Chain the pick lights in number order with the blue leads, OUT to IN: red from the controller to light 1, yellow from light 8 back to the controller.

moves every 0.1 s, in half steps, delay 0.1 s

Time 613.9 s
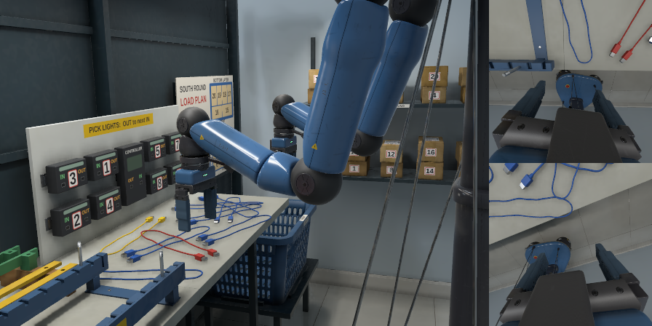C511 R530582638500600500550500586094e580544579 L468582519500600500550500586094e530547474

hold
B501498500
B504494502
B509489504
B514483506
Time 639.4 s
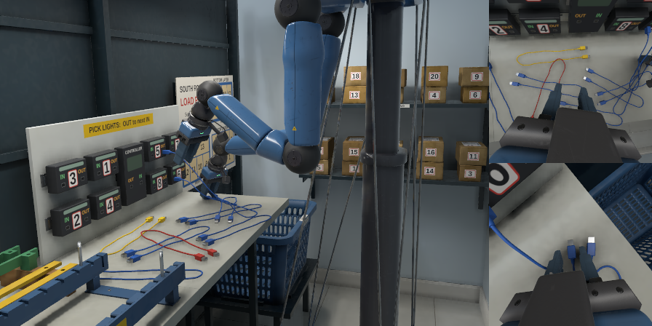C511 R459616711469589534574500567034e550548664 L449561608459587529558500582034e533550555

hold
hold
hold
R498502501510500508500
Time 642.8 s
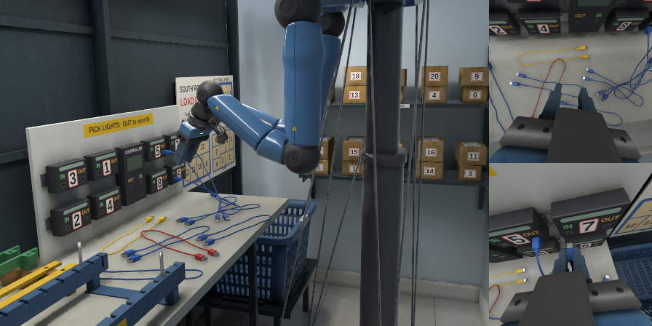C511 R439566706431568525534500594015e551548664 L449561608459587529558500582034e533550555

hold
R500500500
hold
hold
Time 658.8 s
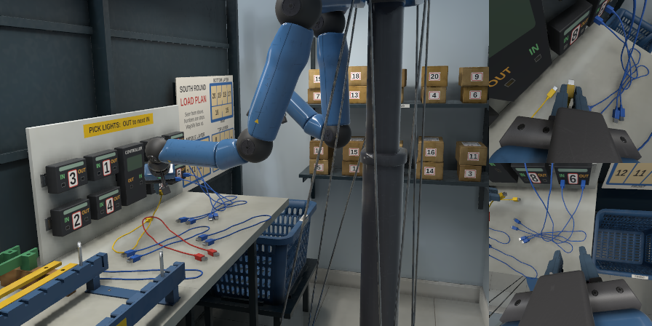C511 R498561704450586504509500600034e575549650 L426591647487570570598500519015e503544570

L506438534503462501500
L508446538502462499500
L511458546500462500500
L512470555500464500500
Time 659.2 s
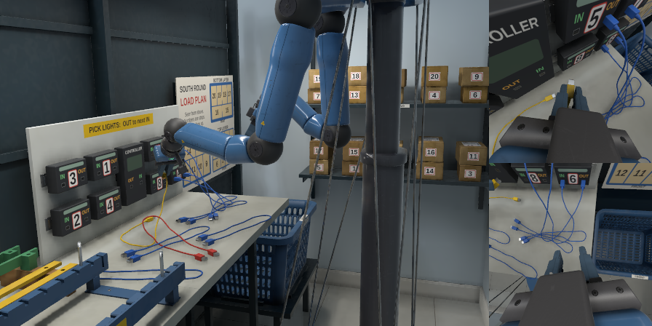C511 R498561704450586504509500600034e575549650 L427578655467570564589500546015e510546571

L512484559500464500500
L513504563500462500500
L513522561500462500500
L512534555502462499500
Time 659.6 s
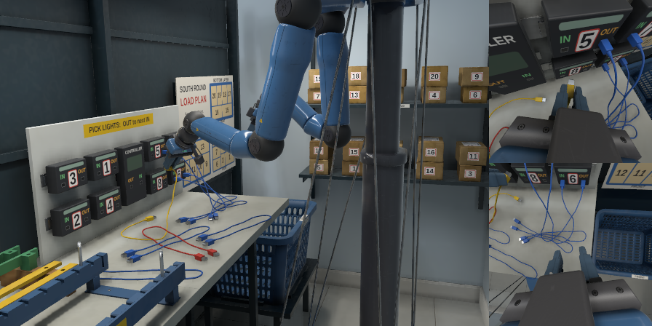C511 R498561704450586504509500600034e575549650 L430578670448570550570501572015e512544580

L510544548502462499500
L508552542500462500500
L507558541500464500500
L507560543500466500500
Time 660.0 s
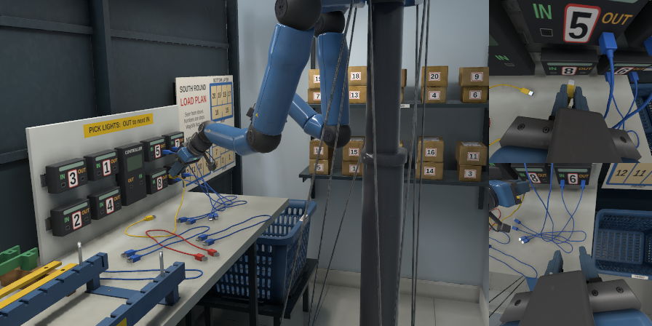C511 R498561704450586504509500600034e575549650 L432587679437570535549500587015e511541589

L505546540500474500500
L501524535500486500500
L499510527502494499500
L499502517
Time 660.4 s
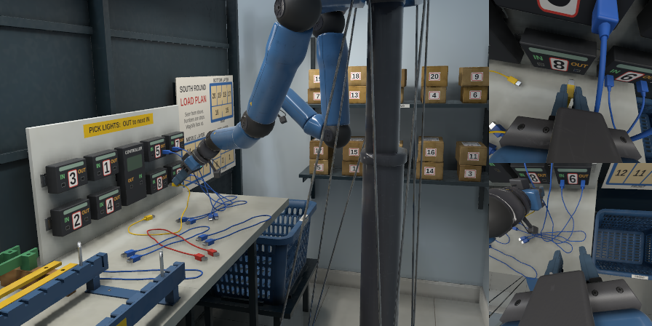C511 R498561705450586504509500600034e575549650 L433596688432569525535500594015e507532604

L500500507
hold
hold
hold
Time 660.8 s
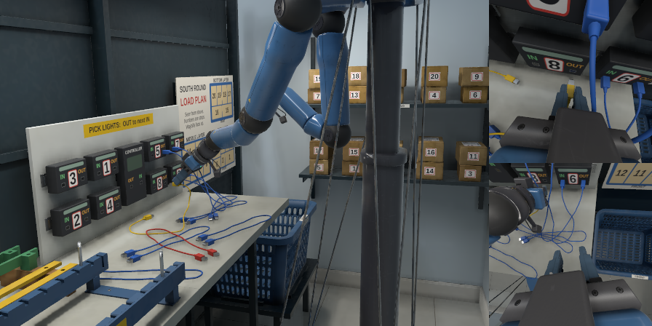C511 R498561704450586504509500600034e575549650 L433596690432569525535500594015e506529607

hold
hold
hold
hold
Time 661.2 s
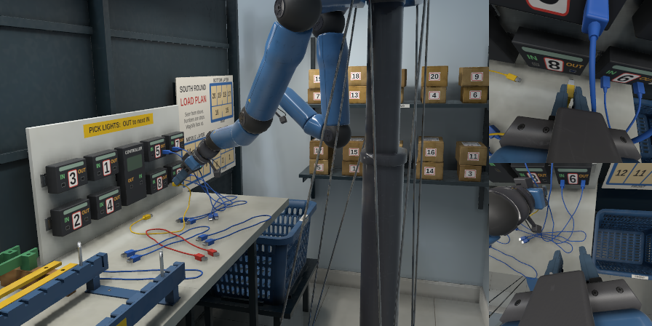C511 R498561704450586504509500600034e575549650 L432596690432569525535500594015e506529607

hold
L492498503
L484498505499498498500
L482498505
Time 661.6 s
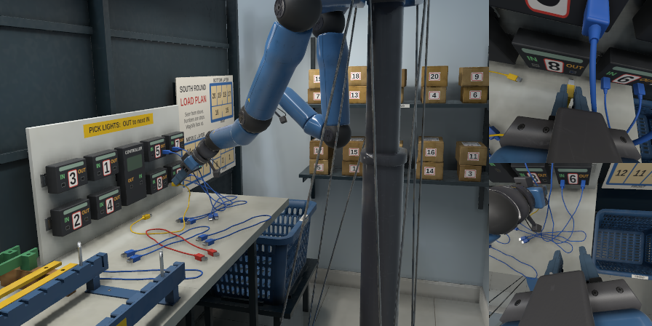C511 R498561704450586504509500600034e575549650 L431596690433570525534500594015e505528609

L482498505
L484498505
L487498506
L484500505
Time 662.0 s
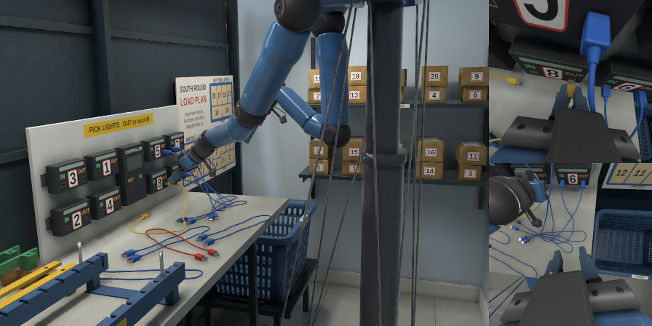C511 R498561704450586504509500600034e575549650 L427595692433570524534500594015e502524612

L480502506
L474502507499500503500
L472502509
L474500507503502501500
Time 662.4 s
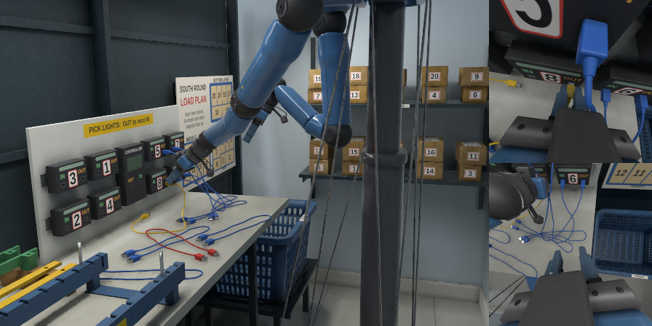C511 R499560704450586504509500600034e575549650 L426596692432569524534501594015e499518616

hold
hold
hold
hold
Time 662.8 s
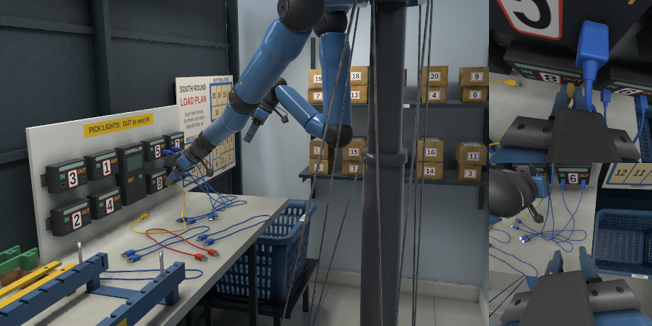C511 R500560704449586504509500600034e575549650 L425596693433570524534500594015e497515619

hold
hold
hold
hold
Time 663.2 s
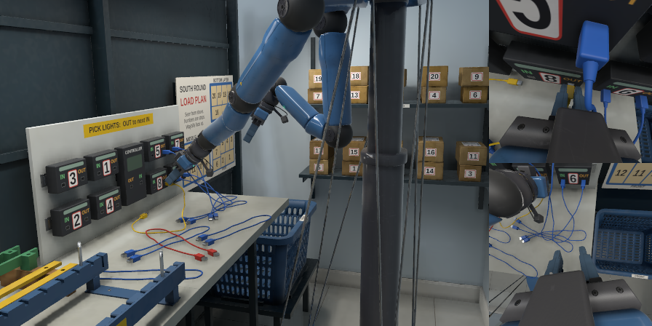C511 R499560704449586504509500600034e575549650 L425596693433570524534500594015e497515619

hold
hold
L473498506
hold
hold
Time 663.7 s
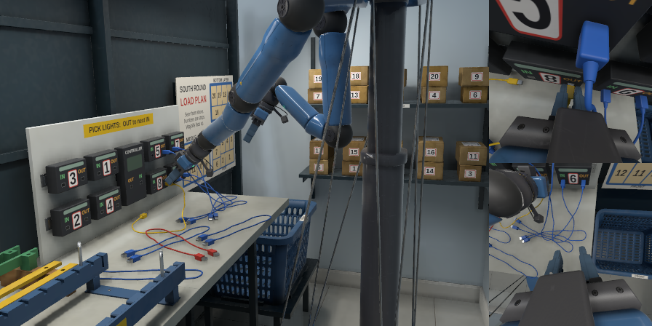C511 R499560704449586505509500600034e575549650 L425596693433570524534500594015e497514619

hold
L474498505
hold
Le490486507
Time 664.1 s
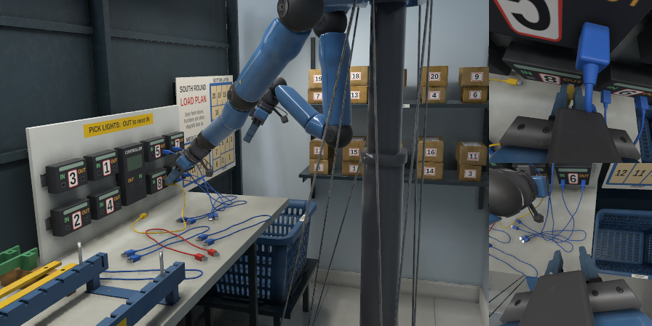C511 R499560704449586504509500600034e575549650 L425596693433570524534500594015e496513620

hold
hold
L474496505503502505500
hold
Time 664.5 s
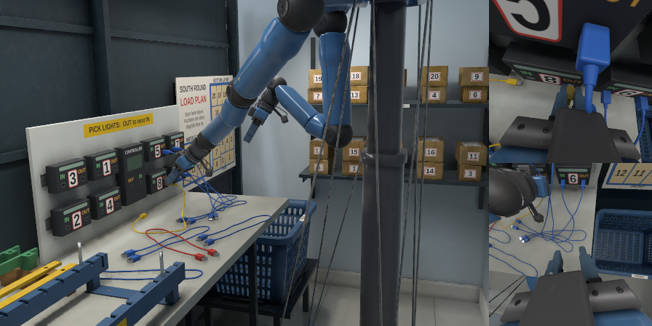C511 R499560704449586504509500600034e575549650 L425596693433570524534500594015e496512621

hold
L472496504
hold
hold
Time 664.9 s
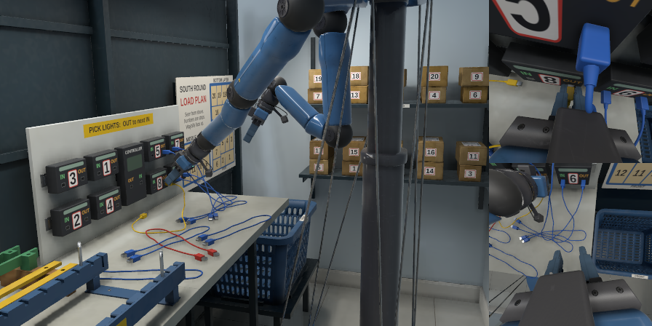C511 R499560704449586504509500600034e575549650 L424596693433570525535500594015e495511621

hold
hold
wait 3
L479492501501498502500
L479490501500498500500e497504495
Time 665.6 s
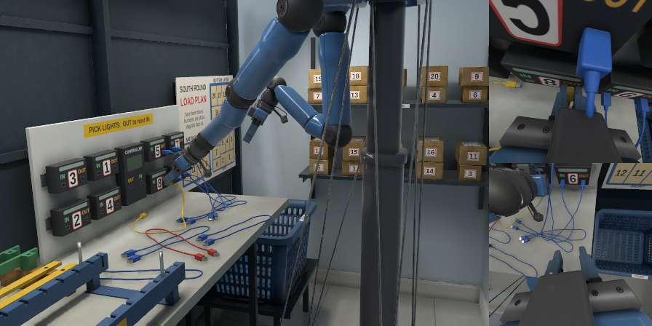C511 R499560704450586504509500600034e575549650 L424596693432569525535500594015e495511621

Le497506492
hold
hold
L481490503501498502513
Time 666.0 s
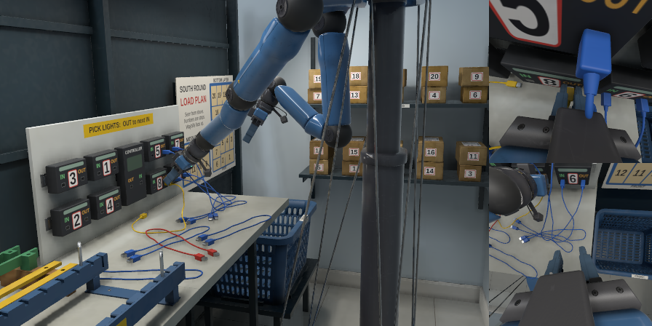C511 R499561704450586504509500600034e575549650 L424596693433570525535500594015e496513620

Le494494502
Le496500498
Le494496499
hold
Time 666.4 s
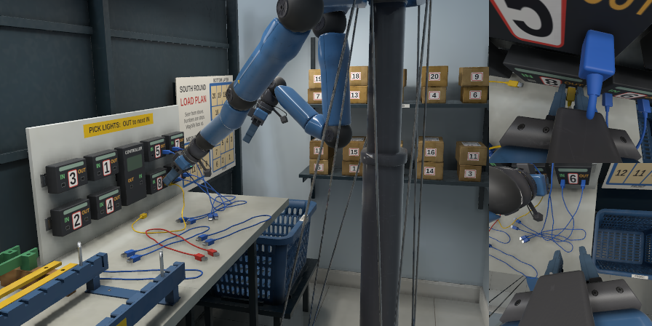C511 R499560704450586504509500600034e574549650 L423596692433570524534501594027e496513620

hold
L485492507
L493492504504500502500
L498490501
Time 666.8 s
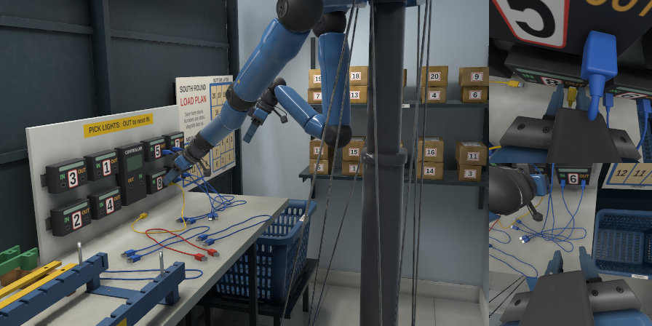C511 R499561704450586504509500600034e575549650 L423596692433570524534501594027e496514619

L500492500504500502500
hold
hold
R502500499
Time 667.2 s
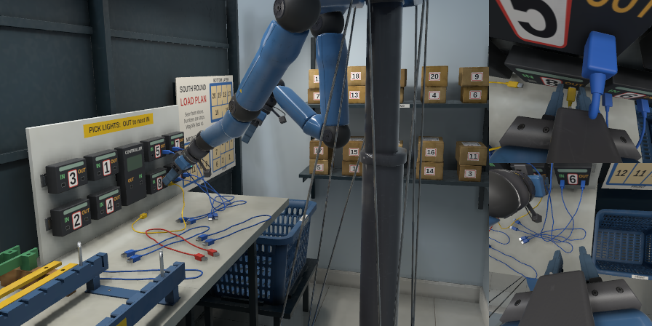C511 R498561705450586504509500600034e574549650 L423596692432569525534500594028e499521614

R500504500 L498496501500500500500
R500512500e500512500 Le506524491
R500522500e498524501 Le508544483
R499528498e498530501 Le510550482
